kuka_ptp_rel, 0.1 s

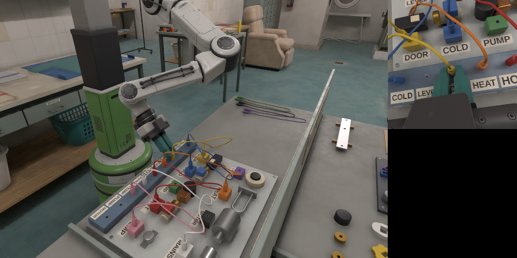R joints 9 67 114 113 -29 -104 -128, 583 -316 59, 64 -1 -77, -1 -100 0, 11. Torso joints 562. Base. Camera 1001 -837 535, -45 73 -50, 85 52 -1

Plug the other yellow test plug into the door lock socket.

GRIP(22.2)
